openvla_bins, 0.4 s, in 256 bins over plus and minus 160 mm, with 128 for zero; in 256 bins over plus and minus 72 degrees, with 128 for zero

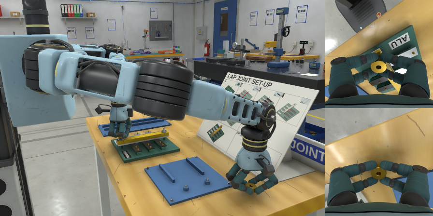R 237 229 685, 2 96 28, -99 5 -10, 5, tips 19 -11 108, 19 10 108, -19 9 108, -19 -10 108. L -154 118 956, 1 96 27, 14 -27 95, 1, tips 19 9 108, 19 -9 107, -19 -9 107, -19 8 108. Base. Camera 425, -2 -96 -28

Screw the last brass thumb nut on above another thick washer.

103 72 151 128 111 123 0 128 128 128 128 127 128 128 128 128 128 129 127 128 128 128 128 128 128 0 128 128 128 128 128 128 128 128 128 128 128 128 128 128 128
